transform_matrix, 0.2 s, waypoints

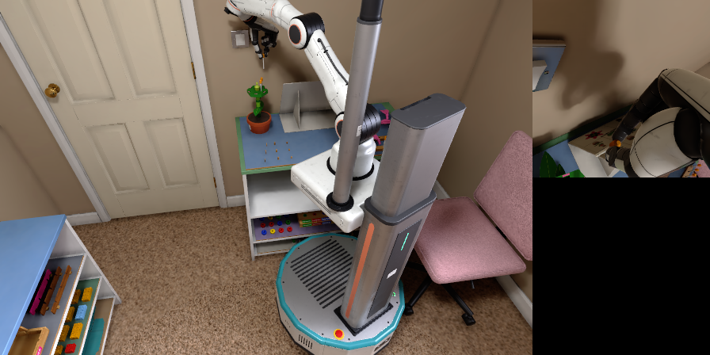R 782 -76 1154, 0 -1 -100, 15 -99 1, 0, tips 21 51 176, 23 80 178, 9 63 92, -15 60 82, -31 58 74. Base. Camera -574 730 1766, 64 -37 -67, -53 -85 -4
matrix: 0.988 0.155 -0.004 0.782 0.155 -0.988 -0.013 -0.076 -0.006 0.012 -1.000 1.154; gripper: 0.000; thumb: 0.021 0.051 0.176; index: 0.023 0.080 0.178; middle: 0.009 0.063 0.092; ring: -0.015 0.060 0.082; little: -0.031 0.058 0.074
base: 0.000 0.000 0.000

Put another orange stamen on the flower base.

matrix: 0.982 0.189 0.012 0.776 0.189 -0.982 -0.011 -0.032 0.010 0.013 -1.000 1.090; gripper: 0.001; thumb: 0.022 0.057 0.174; index: 0.024 0.073 0.176; ring: -0.015 0.060 0.081; little: -0.030 0.059 0.075
base: 0.001 0.000 0.000
